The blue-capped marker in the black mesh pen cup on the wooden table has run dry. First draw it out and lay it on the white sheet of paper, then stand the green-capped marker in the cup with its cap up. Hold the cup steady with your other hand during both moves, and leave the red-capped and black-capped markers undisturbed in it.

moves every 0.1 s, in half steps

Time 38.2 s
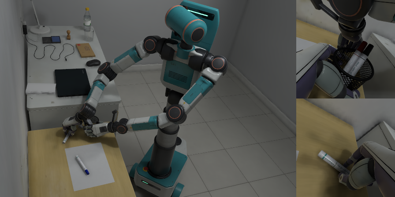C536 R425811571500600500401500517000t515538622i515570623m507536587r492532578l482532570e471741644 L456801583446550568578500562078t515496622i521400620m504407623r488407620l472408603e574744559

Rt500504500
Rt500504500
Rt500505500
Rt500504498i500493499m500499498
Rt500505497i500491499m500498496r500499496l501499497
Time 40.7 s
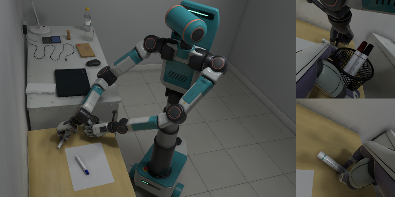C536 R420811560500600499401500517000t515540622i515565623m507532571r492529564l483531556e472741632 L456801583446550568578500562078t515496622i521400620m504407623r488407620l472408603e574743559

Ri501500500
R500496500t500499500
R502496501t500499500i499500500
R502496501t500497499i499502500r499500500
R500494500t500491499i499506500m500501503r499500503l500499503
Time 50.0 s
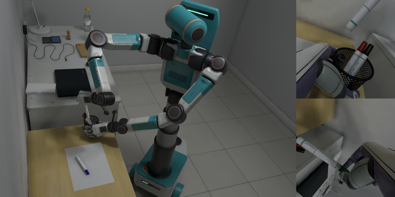C536 R445748581481539590406520471000t516543620i515567622m507533571r492529564l483531557e455673607 L456801583446550568578500562078t515496622i521400620m504407623r488407620l472408603e574743559

R458506501497466505500 Lm501510500
R459508499497464505500
R464508497498464506500
R468506496498464506500e485508540
R470504494497464505500e483520549
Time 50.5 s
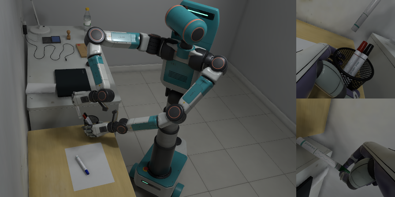C536 R434750580453539579418515444000t516543620i515567622m507533571r492529564l483531557e452673615 L456801583446550568578500562078t515496622i521400620m505407623r488407620l472408603e573743559

R474504495496464507500e484518552
R479504494496464507500e487516548
R483504493498464506500e489518551
R488502497498464506500e490518555 L503498503
R492502498497464505500e493518558
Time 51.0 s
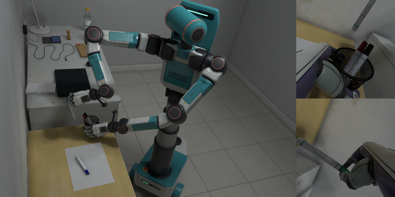C536 R427751577425538555444509418000t516543620i515567622m507533571r492529564l483531557e449678629 L456801583446550568578500563078t515496622i521400620m505407623r488407620l472408603e574744559

R497502495497464505500e494520561
R501502496498464506500e498526564
R505500497496464507500
R511500499496464507500e502518565
R516498500497464505500e506522570
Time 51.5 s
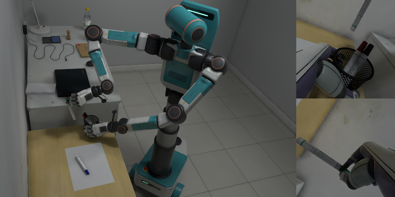C536 R427752575409534525475504403000t516543620i515567622m507533571r492529564l483531557e448683646 L456801583446550568578500562078t515496622i521400620m505407623r488407620l472408603e574744559

R522498504498464506500e511526575
R528496505498464506500e514520574
R531496506497464505500e516514571
R537494508497464505500e520512572
R542492513497464505500
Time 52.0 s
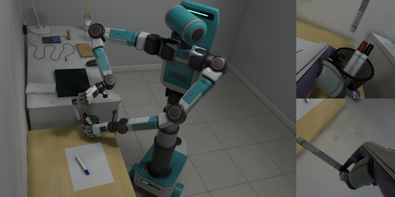C536 R435751575405529492508502400000t516543620i515567622m507533571r492529564l483531557e452688665 L456801583446550568578500562078t515496622i521400620m505407623r488407620l472408603e574744559

R545492516497464505500 Lt502482499m499511500r500501500
R549490517498464506500
R553490518498466506500e524490556
R555490519497468505500e522482543 Le498496499
R543492516497474503500e514482533
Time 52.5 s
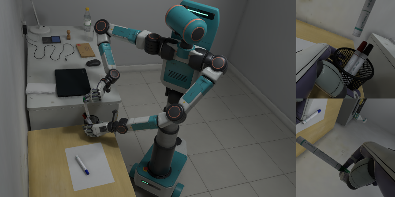C536 R449748578411523461540501408000t516543620i515567622m507533571r492529564l483531557e459686682 L456801584446550568578500562078t516496622i521400620m504407623r488408620l472408603e573743559

R528494510499484502500
R514496504499492502500
Lt499482499m501510500
hold
hold
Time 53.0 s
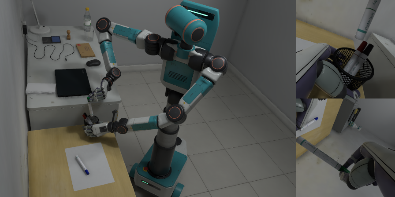C536 R453747579414522454547501412000t516543620i515567622m507533571r492529564l483531557e461685685 L456801583446550568578500562078t515496622i521400620m504407623r488407620l472408603e574744559

Lr500503500
hold
hold
R499502502498500501500
R501510502
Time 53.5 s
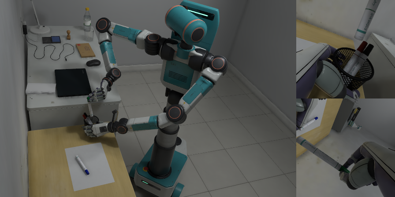C536 R453747579414521454547501412000t516543620i515567622m507533571r492529564l483531557e461685684 L456801583446550568578500563078t515496622i521400620m504407623r487408619l472408603e574744559

R502526501498500501500
R500538500498500501500
R498546499
R498550499
R495548495
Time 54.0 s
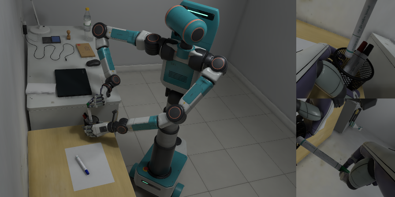C536 R452759579414520453547500412000t516543620i515567622m507533571r492529564l483531557e456689675 L456801583446550568578500563078t515496622i521400620m504407623r487408619l472408603e574744559

R492544492
R493542494
R497542497e494526469
R502542501
R505544503
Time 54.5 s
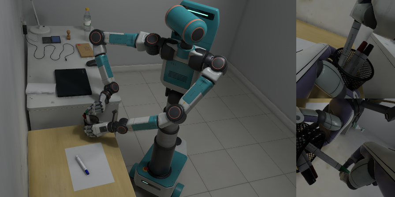C536 R451772578414520454547500412000t516543620i515567622m507533571r492529564l483531557e453695666 L456801583446550568578500563078t515496622i521400620m504407623r487408619l472408603e574743559

R506540502 Lt501482500m499510500r501502500
R507540504
R505532503
R503526503
R504518501
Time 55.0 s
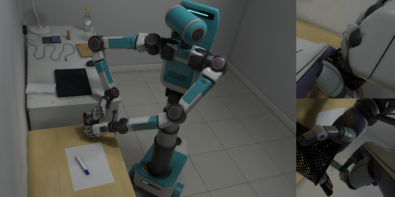C536 R452781579414520454547500412000t516543620i515567622m507533571r492529564l483531557e453702659 L456801583446550568578500563078t515496623i521400620m504407623r488408619l472408603e574743559

R504510501
hold
hold
hold
hold
Rt501511495i502490498m500500499
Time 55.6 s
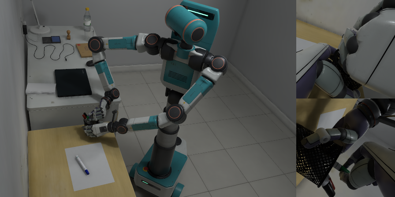C536 R453782579414520454547500412000t516543620i515567622m507533571r492529564l483531557e453703658 L456801583446550568578500562078t515496623i521400620m504407623r488408619l472408603e574743559

Rt500504499i500497500
R501496502t500499500i499500500m500500501r500500501
Ri499500500m500500501r500500499
R502496501t500499500r500500499
R501496498t500499500i500501500r500500499
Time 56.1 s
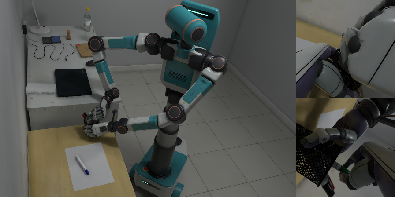C536 R453781579414520454547500412000t515541621i515569623m507533571r493529564l483531557e453702659 L456801584446550568578500562078t515496623i521400620m504407623r488408619l472408603e574743559

R501494498t500497500i500503500
R504492501t500490500i500508500m500501503r500500503l500500503
R507480504t500484501i500511500m500499507r499499505l500500505
R511466507t500483501m500501506r499501509l500501510 Lt499482499m501510500r499501501
R516456510i500504500m500500508r499501506l500501506
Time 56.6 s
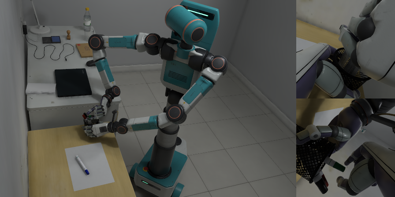C536 R454778579414520454547500412011t515529621i515578623m507533576r492528568l483531560e453700662 L456801583446550568578500563078t516496623i521400620m504407623r488408619l472408603e574743559

R518452511m499503509r500501504 Lr500503501
R514458508t500497500i500499500r500501503l500500502 Lr500502500
R509470504i500498500m500501503l500500503
R506486502i500497500m500501502r499502503l500501505 L500500500
Ri500497500l500501502
